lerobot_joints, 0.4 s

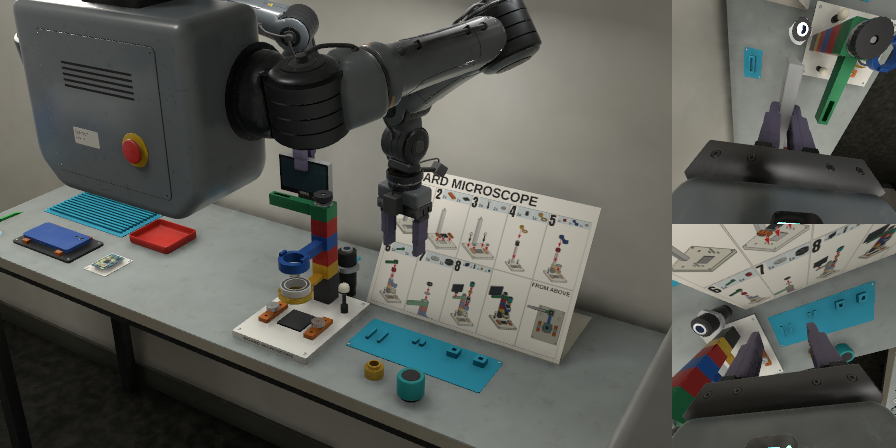R joints 100 27 -128 103 -56 1 -7, 453 -165 178, 0 -1 -100, -16 -99 1, 62. L joints 102 21 -113 93 -70 10 -109, 507 105 272, 1 0 -100, -100 1 -1, 15. Torso joints 512. Base. Camera -789 -844 914, 74 50 -44, 55 -83 -2
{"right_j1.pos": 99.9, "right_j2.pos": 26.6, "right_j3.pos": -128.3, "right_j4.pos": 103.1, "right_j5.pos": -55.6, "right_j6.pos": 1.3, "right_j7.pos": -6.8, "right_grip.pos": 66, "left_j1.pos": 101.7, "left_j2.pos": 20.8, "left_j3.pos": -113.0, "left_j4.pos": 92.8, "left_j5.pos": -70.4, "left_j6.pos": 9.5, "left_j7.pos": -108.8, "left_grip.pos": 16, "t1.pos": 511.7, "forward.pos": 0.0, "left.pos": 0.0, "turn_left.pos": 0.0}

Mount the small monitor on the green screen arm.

{"right_j1.pos": 99.9, "right_j2.pos": 26.6, "right_j3.pos": -128.3, "right_j4.pos": 103.1, "right_j5.pos": -55.7, "right_j6.pos": 1.3, "right_j7.pos": -6.8, "right_grip.pos": 66, "left_j1.pos": 111.0, "left_j2.pos": 25.7, "left_j3.pos": -111.9, "left_j4.pos": 109.8, "left_j5.pos": -71.9, "left_j6.pos": 13.6, "left_j7.pos": -97.7, "left_grip.pos": 8, "t1.pos": 511.2, "forward.pos": 0.1, "left.pos": 0.0, "turn_left.pos": 0.0}
